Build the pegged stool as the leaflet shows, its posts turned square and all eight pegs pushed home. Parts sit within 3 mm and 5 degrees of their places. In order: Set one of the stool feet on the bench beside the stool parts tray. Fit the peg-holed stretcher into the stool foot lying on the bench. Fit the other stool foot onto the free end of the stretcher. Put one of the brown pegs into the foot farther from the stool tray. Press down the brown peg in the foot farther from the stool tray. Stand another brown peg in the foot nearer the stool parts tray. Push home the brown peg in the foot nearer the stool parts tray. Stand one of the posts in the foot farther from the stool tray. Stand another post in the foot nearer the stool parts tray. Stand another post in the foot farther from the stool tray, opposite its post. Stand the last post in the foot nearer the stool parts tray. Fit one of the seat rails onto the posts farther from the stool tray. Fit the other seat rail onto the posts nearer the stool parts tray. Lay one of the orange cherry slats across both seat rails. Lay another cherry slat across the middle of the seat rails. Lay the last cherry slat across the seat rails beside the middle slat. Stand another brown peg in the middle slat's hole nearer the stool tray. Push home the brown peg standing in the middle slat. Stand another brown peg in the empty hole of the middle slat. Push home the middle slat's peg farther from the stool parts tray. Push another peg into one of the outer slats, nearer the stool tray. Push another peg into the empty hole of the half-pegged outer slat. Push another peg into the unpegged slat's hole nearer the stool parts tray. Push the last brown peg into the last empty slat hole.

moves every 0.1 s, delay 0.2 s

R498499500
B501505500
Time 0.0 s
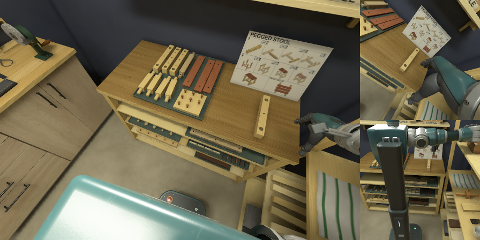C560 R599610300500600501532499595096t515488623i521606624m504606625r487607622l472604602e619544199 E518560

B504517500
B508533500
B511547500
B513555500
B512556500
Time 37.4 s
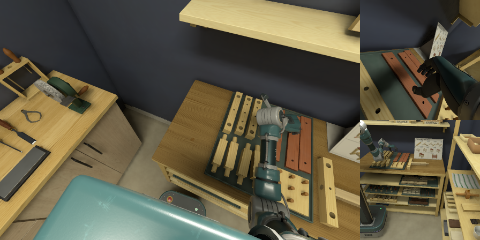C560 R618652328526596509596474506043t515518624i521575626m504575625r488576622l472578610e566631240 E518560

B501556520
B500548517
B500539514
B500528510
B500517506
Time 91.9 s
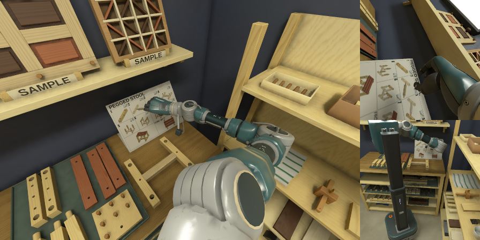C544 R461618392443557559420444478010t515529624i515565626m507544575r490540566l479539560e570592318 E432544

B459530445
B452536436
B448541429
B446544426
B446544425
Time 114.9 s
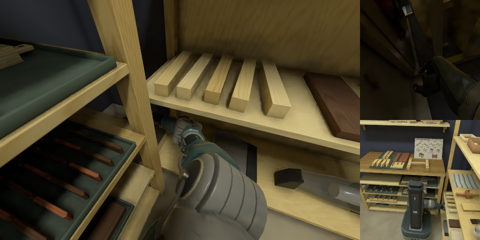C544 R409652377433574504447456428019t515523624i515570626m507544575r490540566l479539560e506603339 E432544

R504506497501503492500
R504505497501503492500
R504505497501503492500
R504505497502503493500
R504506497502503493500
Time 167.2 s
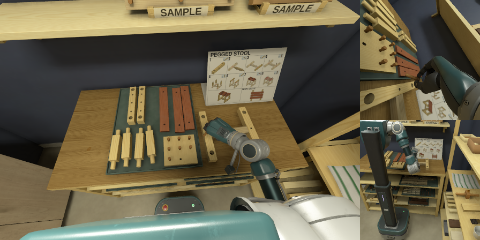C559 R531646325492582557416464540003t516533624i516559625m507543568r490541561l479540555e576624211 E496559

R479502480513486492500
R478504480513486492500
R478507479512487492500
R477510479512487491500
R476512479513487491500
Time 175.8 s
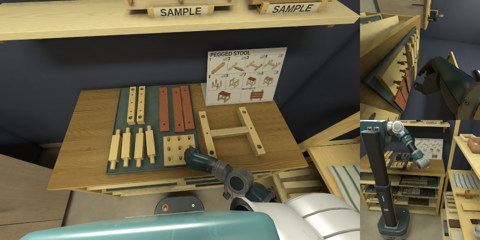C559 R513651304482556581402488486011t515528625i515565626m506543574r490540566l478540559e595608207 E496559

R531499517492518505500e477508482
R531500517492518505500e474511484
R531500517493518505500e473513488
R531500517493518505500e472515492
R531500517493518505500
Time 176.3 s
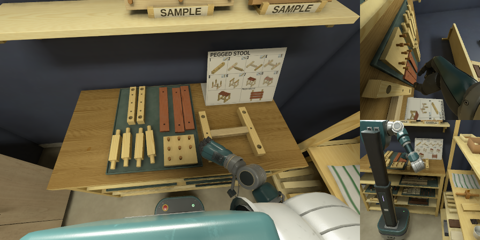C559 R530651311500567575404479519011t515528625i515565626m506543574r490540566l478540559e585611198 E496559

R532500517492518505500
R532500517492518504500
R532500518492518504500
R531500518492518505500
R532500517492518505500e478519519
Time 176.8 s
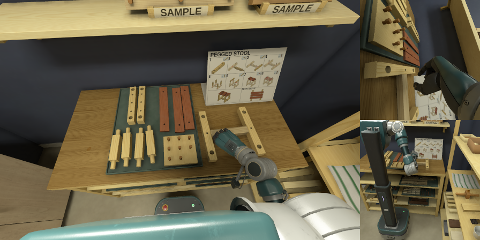C559 R548652319515577563417475550011t515528625i515565626m506543574r490540566l478540559e572619198 E496559

R532500517493518505500e481518522
R532499517493518504500e484517526
R532499518492518504500e489515530
R533500518492517505500e501510530
R533500517492517505500e509506529
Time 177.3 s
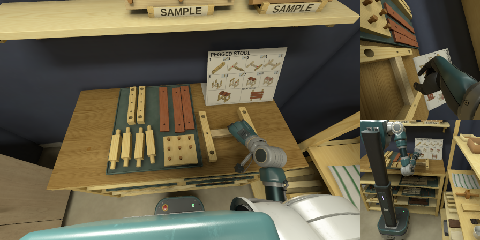C559 R564652327524586546439477576011t515528625i515565626m506543574r490540566l478540559e562628207 E496559

R534500517492518504500e508506531
R533499517493518504500
R532500517493518505500
R530500516493517504500
R525503512494513503500
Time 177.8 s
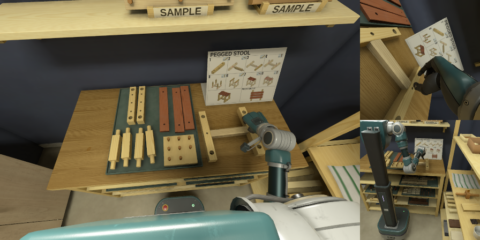C559 R582653334527593525467484593011t515528625i515565626m506543574r490540566l478540559e563632223 E496559

R517506508496509502500
R509505503498505501500
hold
hold
hold
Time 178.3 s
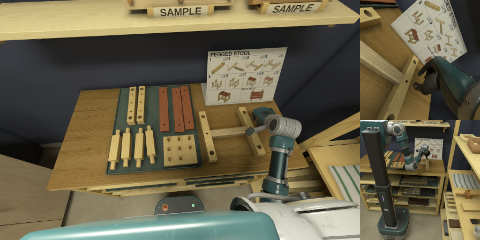C559 R593655339524596511488491599011t515528625i515565626m506543574r490540566l478540559e563633235 E496559

hold
hold
R499500499
R500500499
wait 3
R492500495500496500500t500499500i500501500
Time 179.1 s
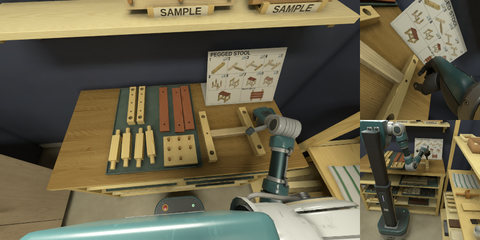C559 R593655339525596511488491599011t515528625i515565626m506543574r490540566l478540559e564633235 E496559

R484500492501492500500
R474501487502487501500
R468501485502484501500e502497478
R464501482502481501500e503496476
R462501482503480501500
R462502482503480502500
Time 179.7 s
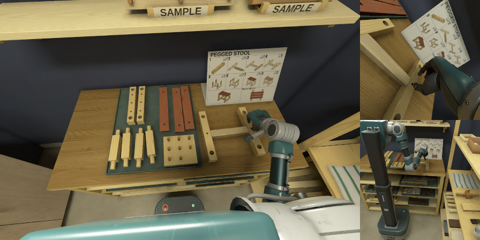C559 R584655336522596517473490596013t515527625i515566626m506543574r490540566l478540559e564632228 E496559

R463502483502481502500
R463502483502480501500
R463502483502480501500e509492485
R463502483502480501500e508493487
R463502483502481501500e508494490
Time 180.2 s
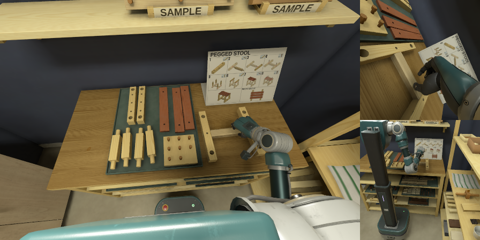C559 R566656328513595527443485580013t515527625i515566626m506543574r490540566l478540559e568629217 E496559

R464501484502480501500e510494493
R464501484502480501500
R465501484501480501500
R465501484501480501500
R465500485501480500500
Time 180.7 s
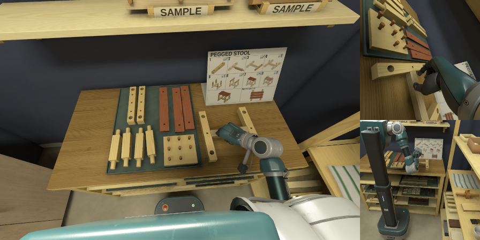C559 R548657321502594534419482556013t515527625i515566626m506543574r490540566l478540559e572626213 E496559

R465500485501480500500e507499507
R466499486501480500500
R467499486501480500500
R468499487500481499500
R468498487499481498500
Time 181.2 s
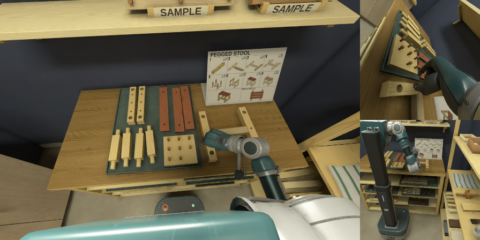C559 R530657313490593534405481524013t515527625i515566626m506543574r490540566l478540559e576625215 E496559

R469497488499480497500
R470496488499480497500e500505524
R470496488499480497500
R471496489499481497500
R472497489499481496500
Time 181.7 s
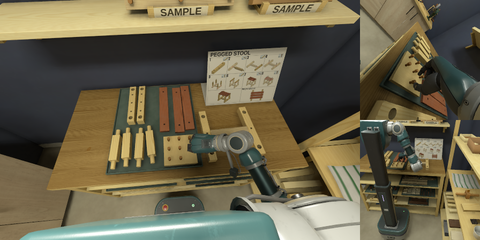C559 R514656307483594529402485491013t515527625i515566626m506543574r490540566l478540559e579626225 E496559

R475498490499483497500
R480501492499486497500
R486504494499491498500
R492503497500495499500
R497501498
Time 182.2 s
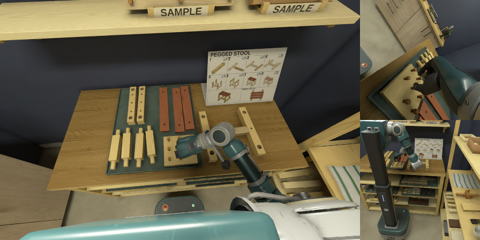C559 R502655302481596522408491462013t515527625i515566626m506543574r490540566l478540559e576628238 E496559

hold
hold
R499500499
hold
hold
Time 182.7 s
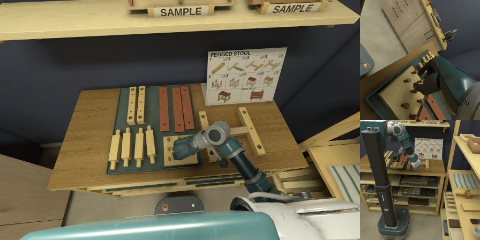C559 R500656301481596521410491458013t515527625i515566626m506543574r490540566l478540559e575629240 E496559

R499508499
R500516498500501499500
R500520498
R499518498e497502493
R499515499e496502494
R499512499
R500507499
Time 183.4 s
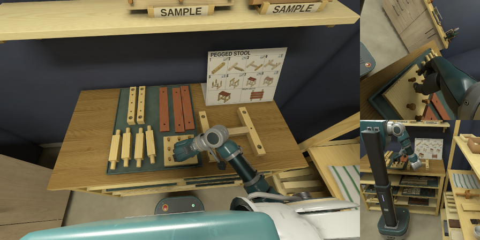C559 R500663301482596521409492458013t515527625i515566626m506543574r490540566l478540559e575629238 E496559

hold
hold
Rt500504500i500496500
Rt500506500i500494500
Ri500494500
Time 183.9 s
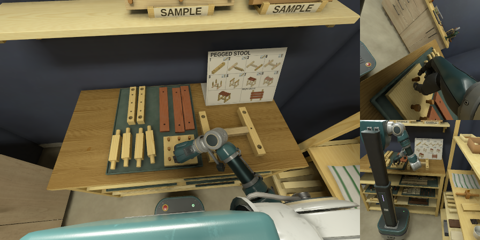C559 R500666301482596521409492459013t515527625i515566626m506543574r490540566l478540559e574629237 E496559

Rt499505500i500494500
Rt500505500i501494500
Rt500503500i501497500
Rt501512496i502487495m500500499r500500499
Rt503524489i505475488m500500497r500500497l501500498
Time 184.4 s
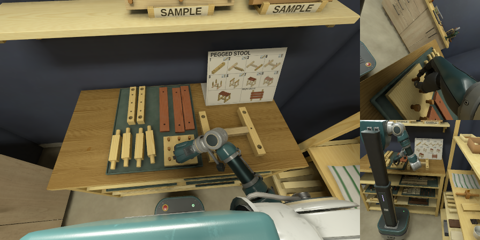C559 R500666301482596521409492459003t515534625i516559627m506543574r490540566l478540559e574629237 E496559

Rt504533483i506467482
Ri506469483m500500497r500500497l501500497
Rt504533484m500500497r500500497
Rm500500497l500500498
Ri506468483m500500497r500500497l500500498
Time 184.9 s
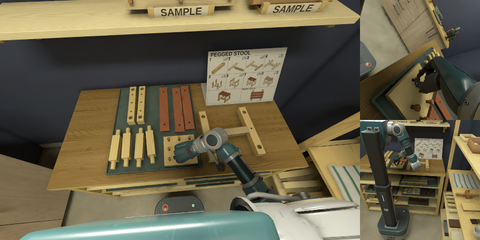C559 R500666301482596521409492459000t515535624i516557625m506544571r490540562l479540556e574629237 E496559

hold
R499494500m500500497r500501497l500501498
R499483500
R503473501500501500500m500500497l500501498
R509468504501503500500t505532485m500500497r499501498l500501498
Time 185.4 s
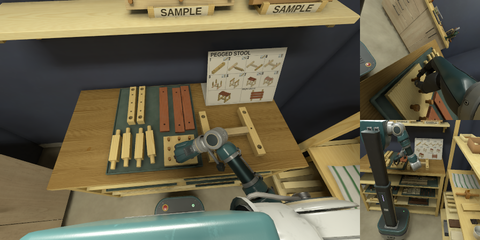C559 R500665301482596521409492459000t515535624i516557625m506544566r491540558l479540553e574629237 E496559

R522472508501505501500
R537482514502508502500e520489490
R550492519503511502500m500501499r500502499e523487482
R554497521504512502500e522486480
R554497521504512502500e521486483
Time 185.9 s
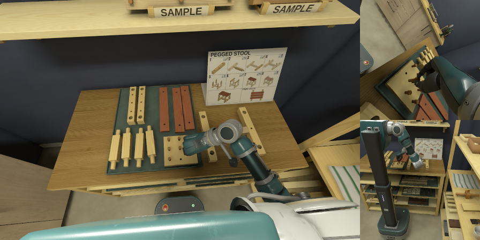C559 R512653305482595525406491466000t515535624i516557625m506544563r490541556l478542551e580626237 E496559

R553497521504512502500e517487485
R552497521504512502500e514489488
R552498521503512502500e511491491
R553498521502511501500
R553499522501511501500
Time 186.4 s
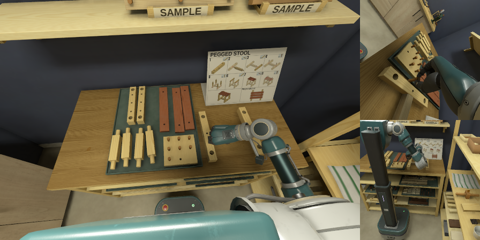C559 R539651316484592534402488486001t515535624i516557625m506545563r490543556l478542551e589620229 E496559

R553499523500510500500
R553500523499509500500
R553501523498508499500
R553503522496507498500
R551504522494506497500
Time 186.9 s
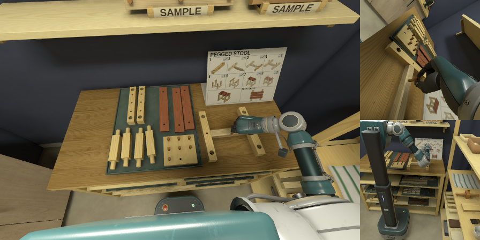C559 R566651328488592537401486503001t515535624i516557625m506545563r490543556l478542551e594616231 E496559

R549504522493505497500
R541506518493504497500
R530507513495503498500
R517507506497502498500
R506504502
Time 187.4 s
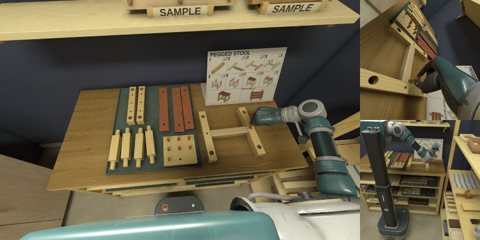C559 R590654338494596528401490513001t515535624i516557625m506545563r490543556l478542551e600610244 E496559

R501501499
hold
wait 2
R498502500501500499500
R498505500502500499500
R498505500
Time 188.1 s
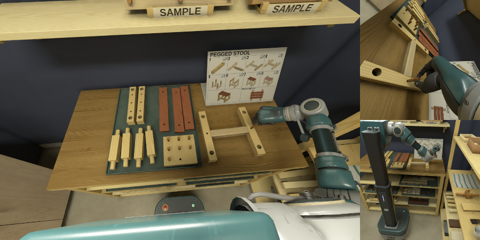C559 R593655339495596526401491514001t515535624i516557625m506545563r490543556l478542551e601609248 E496559

hold
R499500499500500499500
hold
hold
hold
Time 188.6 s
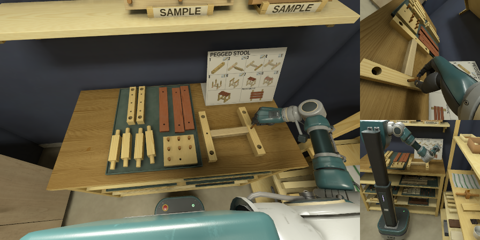C559 R593657340496596528401492514001t515535624i516557625m506545563r490543556l478542551e600609248 E496559

R498501499
R498503499
R499504499
R499504499
R499504499
R499505498
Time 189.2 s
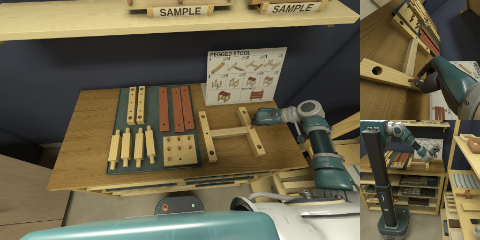C559 R593658340497596528401492514001t515535624i516557625m506545563r490543556l478542551e600610248 E496559

Rt506532484i507469483
hold
hold
R499504499
R499505499
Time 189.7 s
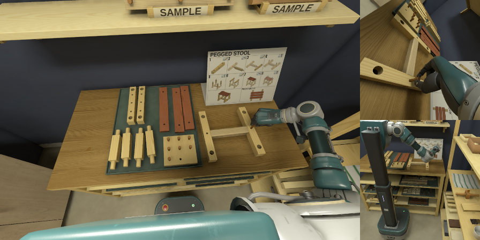C559 R593659340497596528401492514001t515536624i516557625m506545563r490543556l478542551e600610248 E496559

R499506499
R499506499
hold
hold
hold
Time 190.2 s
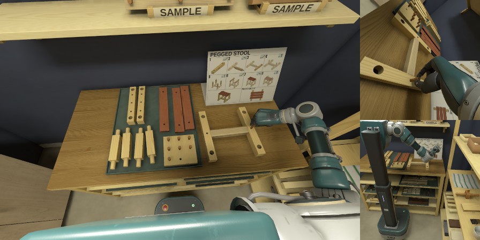C559 R593661340497596528401492514001t516536624i516557625m506545563r490543556l478542551e599610248 E496559

R499506498
R499508498
hold
R499505499
hold
R499503499
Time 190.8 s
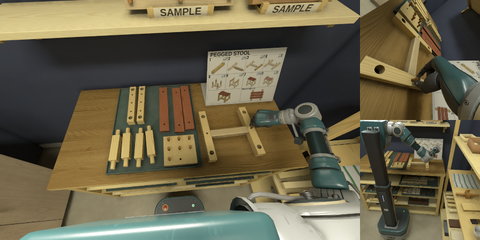C559 R593662340497596528401492514001t516536624i516557625m506545563r490543556l478542551e599611248 E496559

hold
R499504499
R499506499
R499508499
R499509499
R499509499
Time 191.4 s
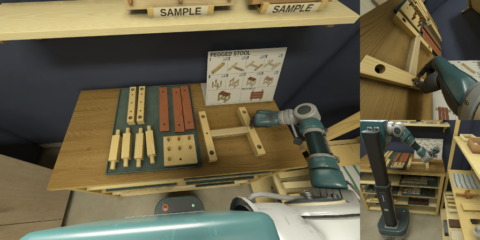C559 R593663340497596528401492514001t516536624i516557625m506545563r490543556l478542551e599611249 E496559

R499509498
R499509498
R499510498
R499510499
R499510498
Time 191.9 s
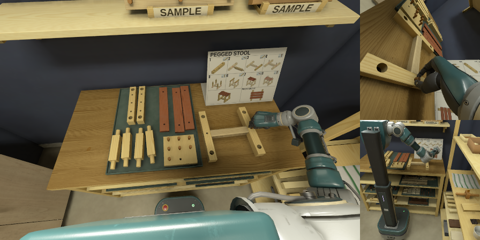C559 R593666340496596528401492514001t516536624i516557625m506545563r490543556l478542551e598612249 E496559

R499510498t506531486i507468483
hold
Rt504531485
hold
hold
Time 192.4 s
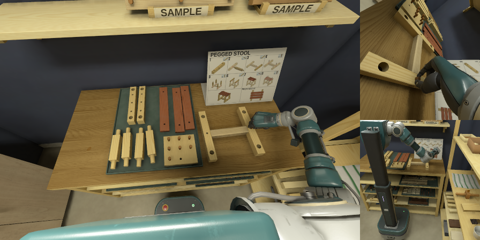C559 R593667341497596529401492514000t515536623i516558626m506545563r490543556l478542551e598612250 E496559

R499503498
R499498498t503524490i505474488
R499497499t501509497i501491497
Rt500500499i500501500
Rt500499500i500502500
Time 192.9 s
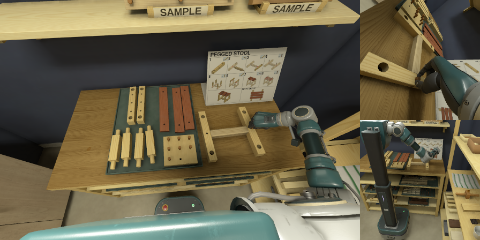C559 R593667340496596528401492514001t514536624i516558626m506545563r490543556l478542551e597612249 E496559

Rt500499500i500502500
Rt500499500i500502500
Rt500496500i499504500m500500502r500499501l500499501
Rt500495500r500499502l500499504
Rt501497501m500499507r500498506l500499503
Rm500497506r500499504l501499505
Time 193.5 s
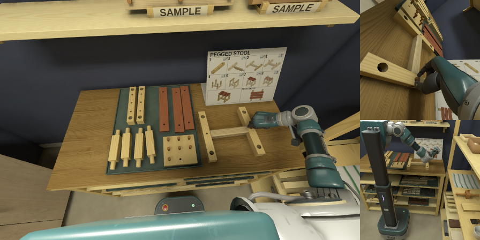C559 R593666340497596528401492514006t514532624i516562626m506545563r490543556l478541551e598612249 E496559

R499498499m500499507l501499504
R499493499m500500505r500498503l501499504
R499486498r500498503
R499483498r500499503
R499484499m500500501l500500501
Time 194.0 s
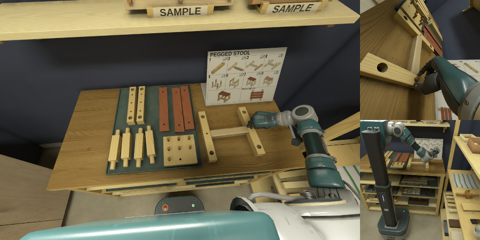C559 R593665340497596528401492514010t515529625i515565626m506543572r490540562l479539558e598612249 E496559

R499490499m500500501r500501501
R499495499r500501501
Rr500501501
Rr500500501
Rr500500501
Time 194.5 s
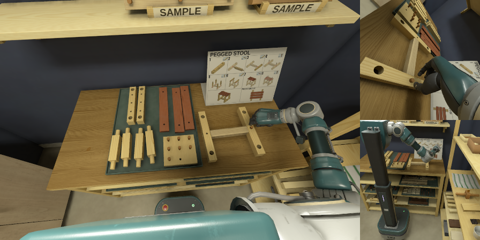C559 R593660339497596528401492514010t515529625i515565626m506543574r490540565l479539559e599610248 E496559

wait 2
Rt504502500i500502500m500500501
Rt528514497i499525500m499500514r500500505l500500501
Rt546532484i504553491m497528545r498509535l499500516
Rt546549468i508566478m495581545r493551554l493522540
Rt521556457i508551474m497602516r492596531l482565536
Rt495547462i508525482m501579487r494595497l482580510
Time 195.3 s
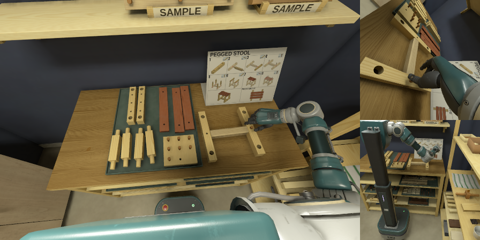C559 R593660340497596528401492514014t552549618i516602623m505553607r490541588l478538569e599610248 E496559

Rt488527478i505508493r498558477l484560487
Rt492508494i502498502m502507494
Rt498493506i495477518m500478513r501496503l498504496
Rt494478513i491445527m499430514r503451521l503480513
Rt483464512i492422520m501404481r506409502l513439511
